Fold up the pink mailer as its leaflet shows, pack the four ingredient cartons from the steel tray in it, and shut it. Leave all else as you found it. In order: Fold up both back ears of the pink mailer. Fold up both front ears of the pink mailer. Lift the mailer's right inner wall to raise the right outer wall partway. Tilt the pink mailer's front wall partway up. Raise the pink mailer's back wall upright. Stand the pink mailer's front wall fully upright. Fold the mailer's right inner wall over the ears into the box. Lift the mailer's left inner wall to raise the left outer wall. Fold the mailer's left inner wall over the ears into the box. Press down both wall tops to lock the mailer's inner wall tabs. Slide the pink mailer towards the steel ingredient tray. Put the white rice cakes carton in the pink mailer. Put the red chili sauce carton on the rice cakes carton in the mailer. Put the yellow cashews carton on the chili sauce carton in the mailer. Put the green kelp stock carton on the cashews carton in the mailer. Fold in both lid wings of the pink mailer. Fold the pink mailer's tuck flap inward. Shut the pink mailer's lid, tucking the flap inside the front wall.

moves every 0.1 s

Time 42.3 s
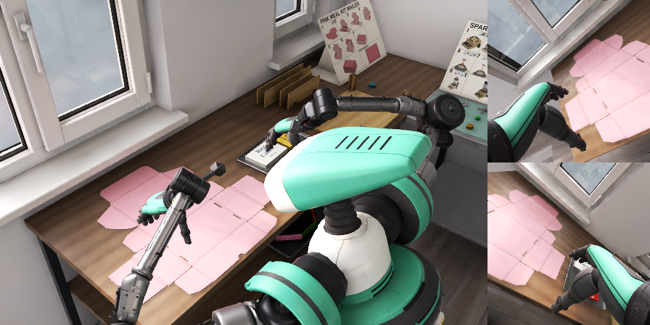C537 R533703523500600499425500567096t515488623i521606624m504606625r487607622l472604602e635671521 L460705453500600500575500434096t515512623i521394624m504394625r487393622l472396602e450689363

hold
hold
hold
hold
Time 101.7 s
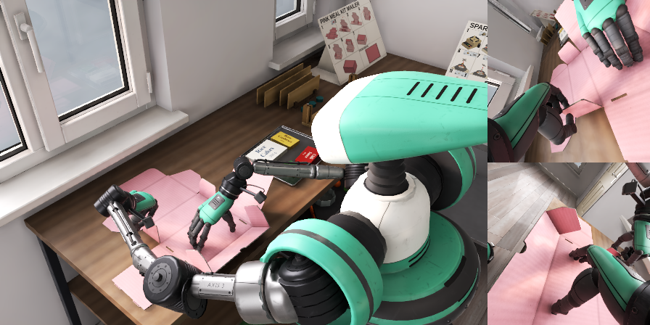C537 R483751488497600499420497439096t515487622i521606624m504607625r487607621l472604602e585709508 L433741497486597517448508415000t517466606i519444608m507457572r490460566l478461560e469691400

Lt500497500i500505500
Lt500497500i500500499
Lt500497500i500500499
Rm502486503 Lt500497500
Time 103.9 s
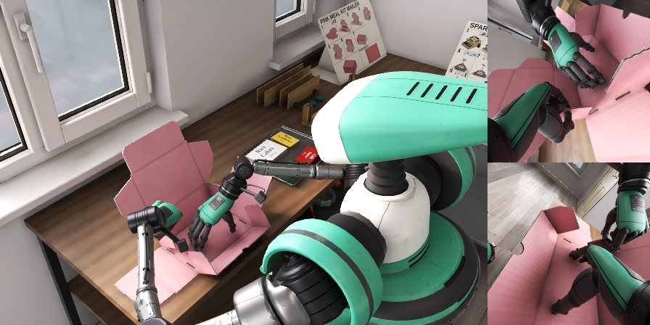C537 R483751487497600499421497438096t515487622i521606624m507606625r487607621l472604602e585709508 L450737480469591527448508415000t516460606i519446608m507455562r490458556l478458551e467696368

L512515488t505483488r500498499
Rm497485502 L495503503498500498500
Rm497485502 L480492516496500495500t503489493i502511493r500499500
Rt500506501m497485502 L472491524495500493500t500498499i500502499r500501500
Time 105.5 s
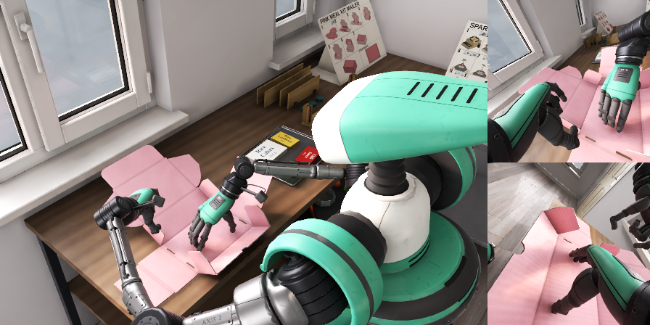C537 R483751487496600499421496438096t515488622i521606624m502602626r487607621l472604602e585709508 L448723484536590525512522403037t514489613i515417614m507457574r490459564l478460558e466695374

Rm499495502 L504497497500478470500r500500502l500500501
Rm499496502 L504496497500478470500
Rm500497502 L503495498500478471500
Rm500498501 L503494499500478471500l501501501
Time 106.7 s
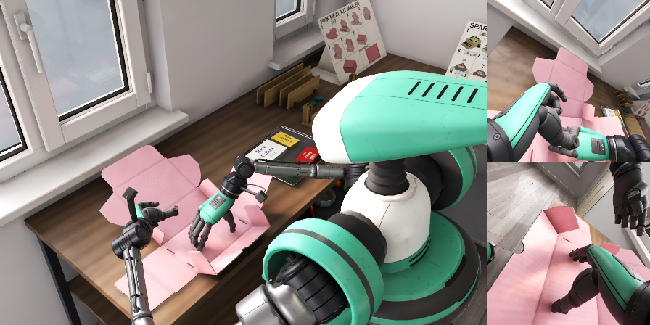C537 R483751488497600499421497439096t515489622i521606624m504603626r487607621l472604602e585709508 L453713483565529570576469443037t515489613i515417614m507457574r490460566l479461560e470697355

L498502501
Rm500504501
Rm499504501
Rm499505501
Rm499506500 L497502502
L496503502
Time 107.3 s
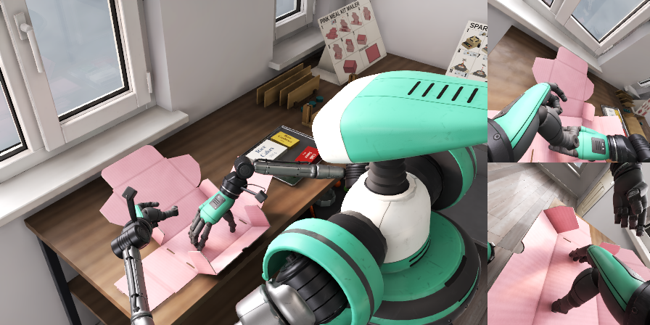C537 R483751488497600499421497439096t516489623i521606624m504604626r487607621l472604602e585709508 L453713483565530570576468443037t515489613i515417614m507457574r490460566l479461560e470697356

Rm499507500
hold
Rm499507500
Rm499508500
hold
Rm499509500
L495504504
Rm499509499 L483515513500498500500
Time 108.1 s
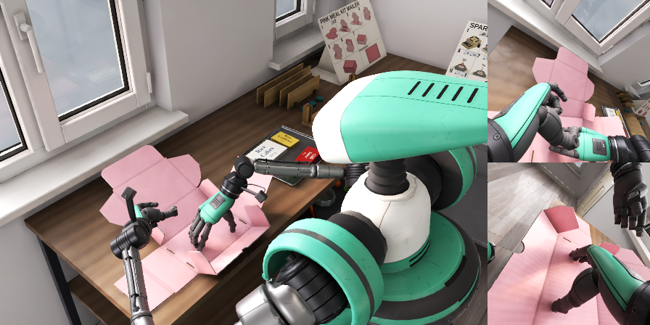C537 R484751488497600500421498439096t515490623i521606624m504607626r487607621l472604602e585709508 L452714483565530570576468443037t515489613i515417614m507457574r490460566l479461560e470697356

L472526521500497499500
L471533521500497499500
Rm500502500 L478535517
L486536510499498500500
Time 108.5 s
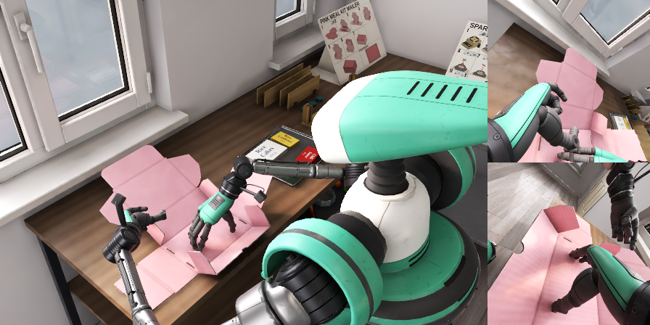C537 R483751488498600500421499439096t516489622i521606624m504611624r487607621l472604602e585708508 L442725491563529572577468445037t515489613i515417614m507457574r490460566l479461560e472703368

Rm499501501 L494531503
Rm499500501 L505517494500498501500
Rm499499501 L515501488500498501500
Rm499498501 L519491485499496499500e497490469
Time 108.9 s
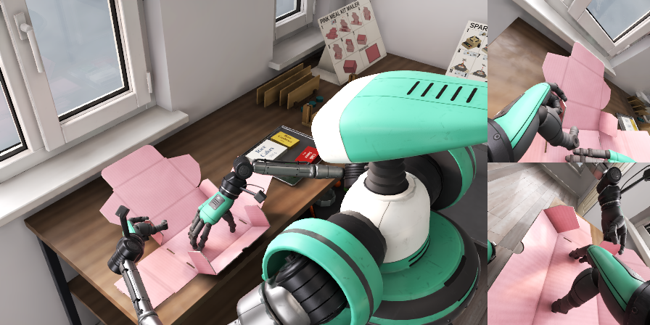C537 R483751488498600500421499439096t516489622i521606624m504610624r487607621l472604602e585708508 L444732489561530573579469447038t515489613i515417614m507457574r490460566l479461560e474706366

L520489485498495495500e495486469
Rt499503501m500497502 L521493484500494492500i499501500
Rm500496502 L522497483502495490500
Rm500495502 L522502482504496491500i498502500m499499500
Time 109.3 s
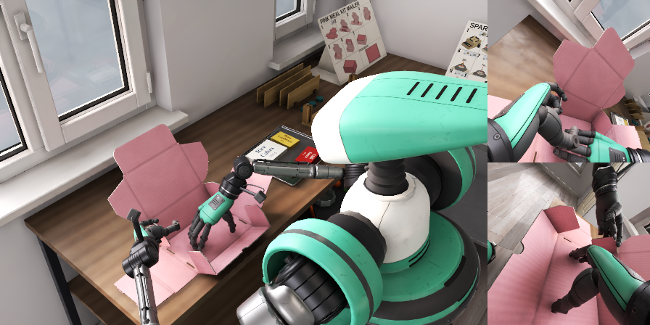C537 R483751488498600500421498439096t515489622i521606624m504610625r487607621l472604602e585709508 L452728483557524578580462453038t515489613i516416614m507457574r490460566l479461560e473701354

Rm500495502 L520507483504498493500
Rm500495502 L515513487503499495500
Rm500494502 L510516492
L505514497i497497500m501500500
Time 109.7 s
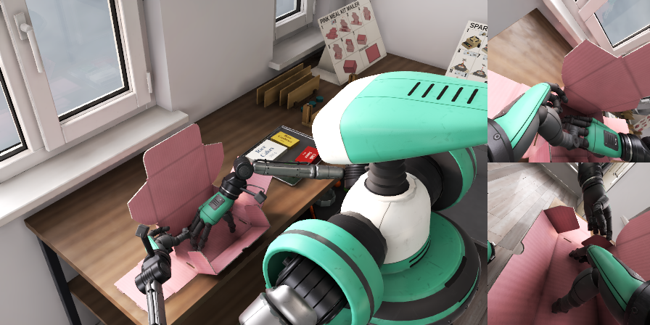C537 R483751488498600500421498439096t515489623i521606624m503609625r487607621l472604602e585709508 L459729477556517581579461453035t515489613i517423614m506456574r490460566l479461560e476701346

Rm501493502 L501511500i496494500
Rm501492502 Li495492500
Li495490500
Rm501491502 Li495489501
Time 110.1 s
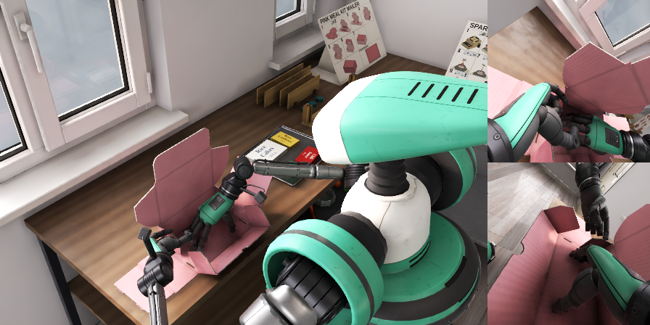C537 R483751488498600500421498439096t515488623i521606624m503609625r487607621l472604602e585709508 L460730476557517581579461453034t515490613i516424613m507456574r490460566l479461560e477701346

Li495487501
Rm502490502 Li495486501
Li495485500
Rm502489502 Li495483500
Rt501504501m502489503 Li495483500
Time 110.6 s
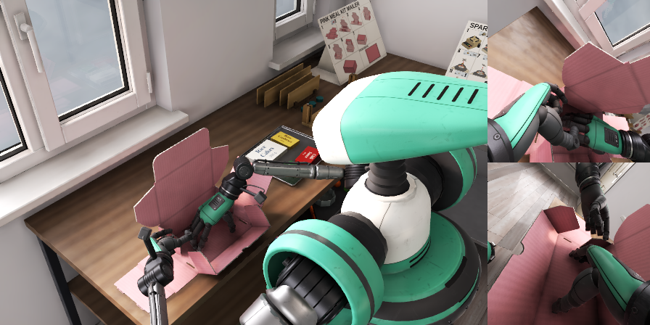C537 R483751488498600500421498439096t515488623i521606624m503609625r487607621l472604602e585709508 L460730476557516581579461453035t515490613i515423613m507456574r490460566l479461560e477701346

Rm502488503 L497509501i495482500
Li495482500
Rm502487502 Li495481500
Li495481500
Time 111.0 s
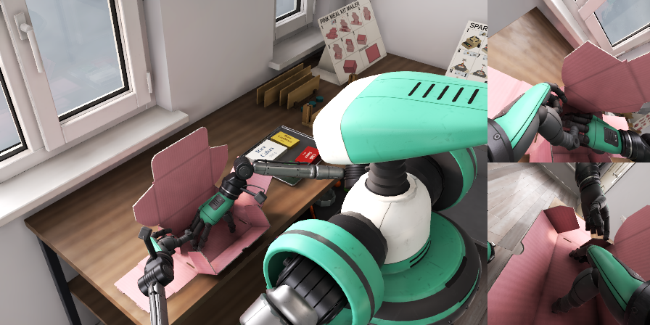C537 R483751488497600500421498439096t515488623i521606624m504609625r487607621l472604602e585709508 L460729476557516581579461452036t515489613i515421613m507456574r490460566l479461560e477701346

Rm502486502 Li495481500
Li495480500
Rm502485502 Li494480499
hold
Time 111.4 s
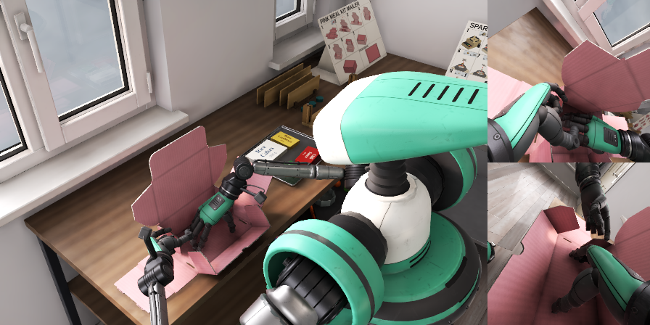C537 R483751488497600500421498439096t515488623i521606624m504608625r487607621l472604602e585709508 L460729476557516581579462452037t515489613i516419614m507456574r490460566l479461560e477701346

Rm502485503
Li493481498
hold
hold
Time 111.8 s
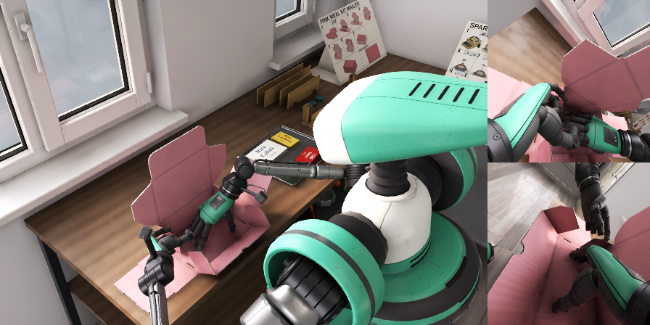C537 R483751488497600500421497439096t515489623i521606624m504603626r487607621l472604602e585709508 L460729476557516581579462452038t515489613i516418614m507456574r490460566l479461560e477701346

Li492481498
Rm501492502
Rm501494502
Rm500496502
Rt502503500m500497502 Li492482498
Rm500498502
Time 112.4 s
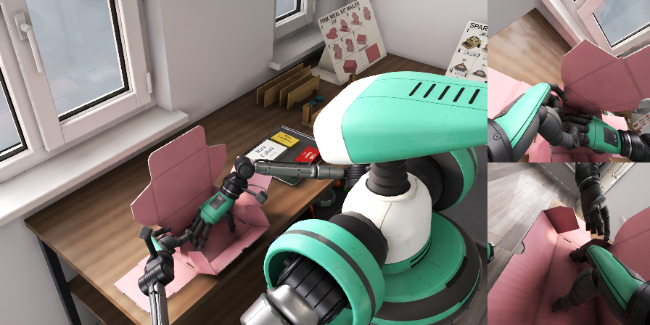C537 R483751488496600499421497439096t515489623i521606624m505601626r487607621l472604602e585709508 L460729476557516581579462452038t515489613i516417614m507456574r490460566l479461560e477701346

Rm500499501
L495514501
Rt502505502i500499500m500497501r500499500 L495518501i491482498
R501502501t501514503i500495501m499495500r500494500l500497502 L495519500
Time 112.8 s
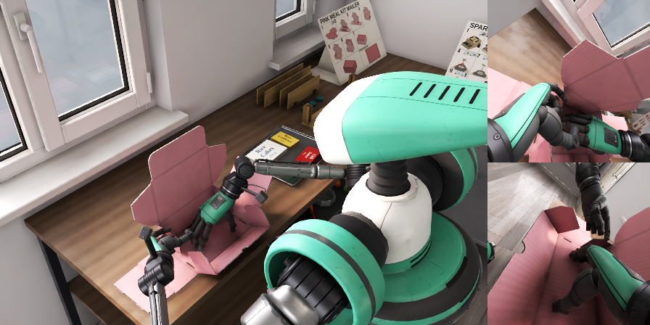C537 R484751488497600500421497439096t515489622i521606624m504602626r487607621l472604602e585709508 L460729477557516581579462452037t515489613i515419614m507456574r490460566l479461560e477702346

R501480502t501513502i500494501 Li491480499
R499457502t500508501i500492501m500496500r500494500l500497502e496484512
R498444501500501500500t500503500i500494501m500496500r500494500l500496502 Li490475499
R500453497500510502500t500503500i500495500m500496500r500494500 Li490474498
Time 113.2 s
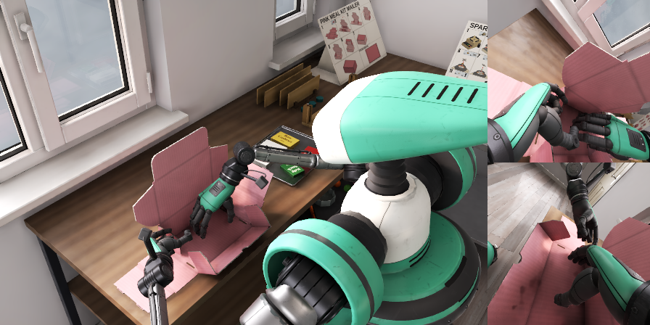C537 R485736488499600500421499439080t515502625i521596626m504597626r487598621l472600605e584704512 L460730476556516581579463452035t515489613i516423614m507456574r490460566l479461560e477702346

R502469493500522505500i500496500m500496500r500494500l500497501 Li490473498
R504484490499530508500t500503500i500497500m500496500r500494500 Li490472497
R506493488499533510500t500503500i500496500m500495500r500494500 Li490471497
R507496488500534510500t500503500i500496500m500495500r500494500l500496502 Li490470497
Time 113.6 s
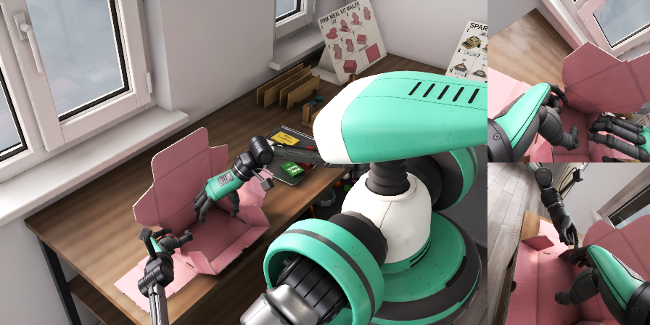C537 R487726484488599503404489473070t515506625i521592626m504591626r487590621l472597606e592706512 L460730476556516581579463452035t515490613i516422614m507456574r490460566l479461560e477702346

R508497488500534510500t500503500i500496500m500495500r500494500l501491504 Li490470496
R509497487500534510500t500503500i500496500m500495500r500494500l501487503 Li490469496
R511497487500534509500t500503500i500496500m500495500r500495500l500491501
R512497488500534509500t500503500i500496500m500495500r500495500l500496500 Li490469495
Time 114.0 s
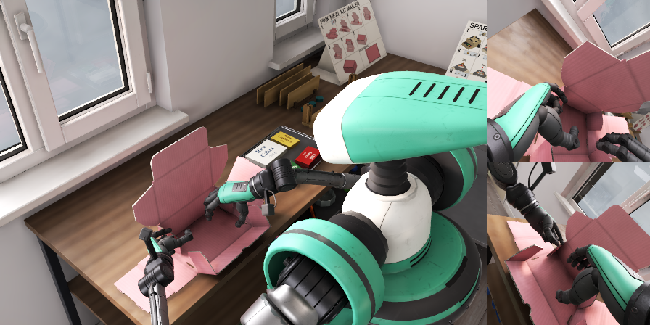C537 R491723478476596512406474520061t515509625i521586626m504584626r487583621l473584609e596715504 L460729476556516581579463452036t515490613i515421614m507456574r490460566l479461560e477702346

R513498487500534510500t500503500i500496500m500495500r500495500l500496500
R514509485500530508500t500503500i500496500m500495500r500495500l500495500
R514526482500524506500t500504500i500495500m500494500r500495500
R511541483500515503500t500504500i500495500m500494500r500495500l500496500e511513479
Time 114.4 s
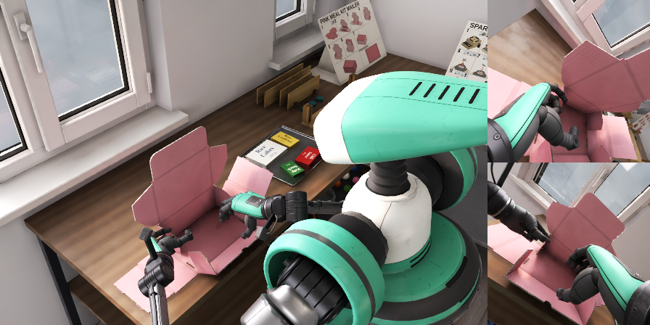C537 R498726471470593523426463557051t515513625i521581626m504578626r487577621l473579609e596724490 L460729476556516581580463452036t515489613i515420614m507456574r490460566l479461560e477702346

R506549486t500504500i500495500m500494500r500495500l500495500e515507489
R495541497t500504500i500495500m500494500r500495500l500495500 L496517501
R484525510499500498500t500504500i500494500m500494500r500496500l500495500
R479505516t500505500i500494500m500494500r500496500l500495500
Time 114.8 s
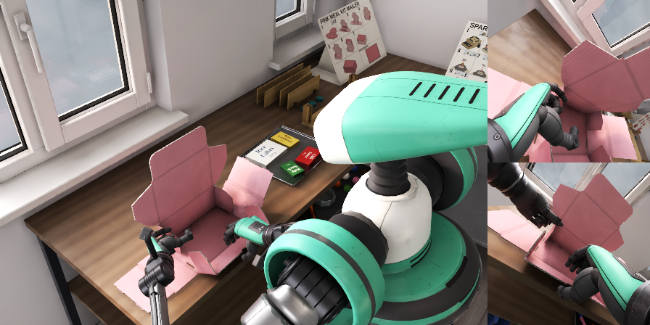C537 R498741469471592524430462560039t515518625i521574626m504570626r487570621l472573609e599726488 L460729477556516581580463452037t515489613i515419614m507456574r490460566l479461560e477702346

R480490516498500497500t500505500i500494500m500494500r500496500l500495500 Li489471495
R485489512497500496500t499500500i500494500m500494500r500496500l500495500
R491500507495500494500i500494500m500494500r500496500l500495500
R495509504495500494500i500494500m500494500r500496500l500495500 Li489475495
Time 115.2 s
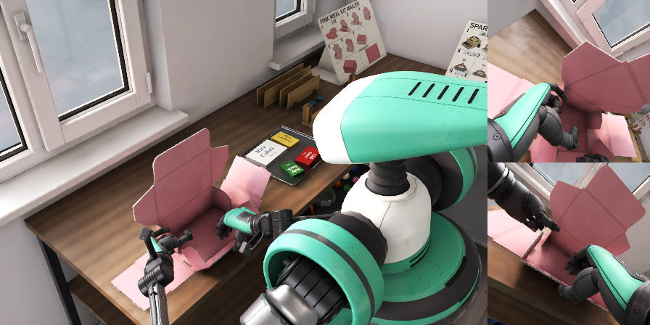C537 R492738473476595520428468562031t515518625i521566626m504562626r487565621l472566609e594725488 L460729477556516581580463452039t515489613i515415614m507456574r490460566l479461560e477702346

R496511504495500494500i500494500m500494500r500496500l500495500 Li489476496
R496511503494500493500i500494500m500494500r500496500l500495500
R495511503494500493500i500494500m500494500r500496500l500495500 Li489477496
R496509502496499495500i500493499m500494499r500496500l500495500
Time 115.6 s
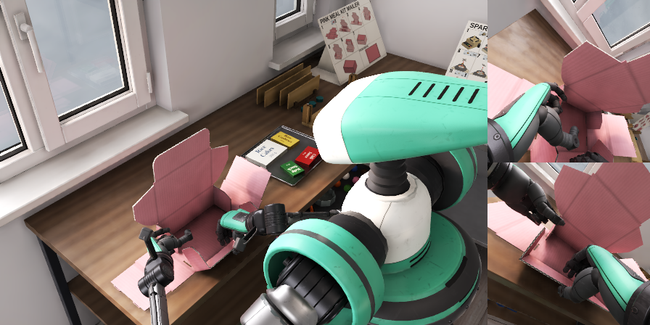C537 R492742474484598513426480564024t514518625i521559626m504555626r487560621l472560609e592726487 L460729477556516581580463452039t515489613i515415614m507456574r490460566l479461560e477702346

R497505502i500493499r500495500l500495500
R497503502i500494500r500495500l500495500 Li489478496
Rt501509499i500499500r500493500l501493500
Rt502521496i500495497m500497498r500492500 Li489479497
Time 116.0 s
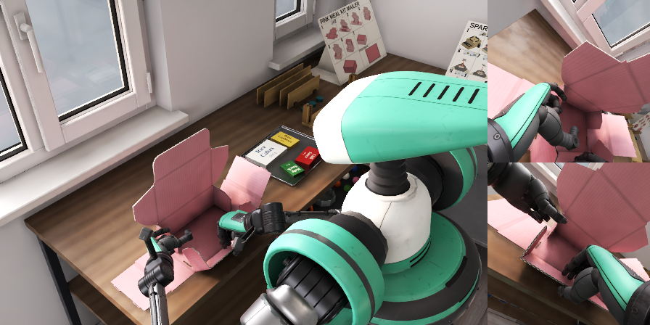C537 R492743474486598511425482564017t515519625i521552626m504551625r487554622l472553610e592726487 L460729477556516581580463452039t515489613i515416614m507456574r490460566l479461560e477702346

Rt503532491i499490494m501494497
Rt503533488i499487493m501492496l500499500
Rt502524491i499486493m501488494r501494497 Li488480497
R497505503496501495500t502524491i499483493m501484493r502493497l500499500e493498502
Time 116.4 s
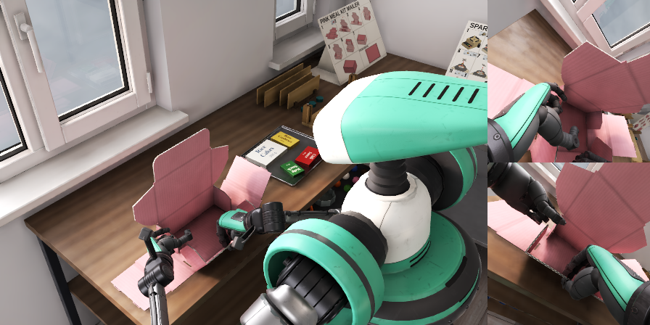C537 R491742474485598512425480563001t516535622i520550623m504551625r487549622l472550610e592725487 L460729477556516581580463452038t515489613i515416614m507456574r490460566l479461560e477702346

R494505505491501489500i499483492
R493505506487501484500m502484492 Li489480497
R493507506485500482500t503525490e475493499
R493508505485500482500e475489506 Li489481497
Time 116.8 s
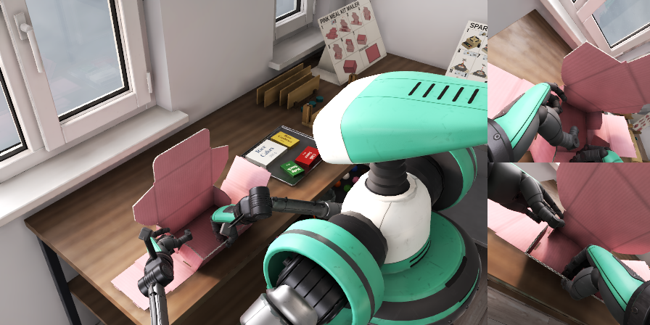C537 R489741476500600499424500565001t515533622i521548624m503550626r488548622l473549609e584723488 L460729477556516581580463452038t515489613i515416614m507456574r490460566l479461560e477702346

R494509505485500482500e475486510
R495510504485501482500e475484510 L497518499500503499500
R495510504485501481500e476483509 L496520499505507505500i489481498
R497510502488501484500t504528488i499486493m502489494r500496498e482488505 L495522499508509509500
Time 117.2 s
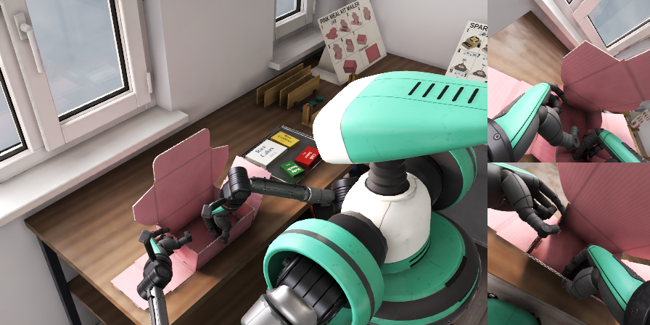C537 R487741478520596482426527562001t515533622i521548624m503550626r488547621l473549609e573716493 L459730476559516579579470447037t515489613i515418614m507456574r490460566l479461560e480705347

R501510499492501490500t503527489i499487493e492495501 L494523499510510511500
Rt502513496i500493497m501494498r501498499 L493523499511510511500
Rt500499500i501499500m501499500r501499500 L493523500511509511500
R503509498502501501500t500499500i501500500m501500500r500501500l500501500e507501504 L493521500508506508500i488477497
